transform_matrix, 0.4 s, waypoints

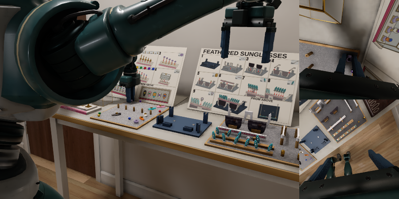R 489 -257 297, 0 0 -100, 0 -100 0, 110. L 537 362 21, 0 0 -100, 94 35 0, 19. Base. Camera -120 -647 376, 58 76 -28, 79 -61 1
right matrix: 1.000 0.000 0.000 0.489 0.000 -1.000 0.000 -0.257 0.000 0.000 -1.000 0.297; gripper: 0.110
left matrix: -0.351 0.936 0.003 0.537 0.936 0.351 -0.002 0.362 -0.003 0.002 -1.000 0.021; gripper: 0.019
base: 0.000 0.000 0.000

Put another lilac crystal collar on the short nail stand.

left matrix: -0.393 0.920 0.005 0.510 0.920 0.393 -0.002 0.369 -0.004 0.004 -1.000 0.086; gripper: 0.011
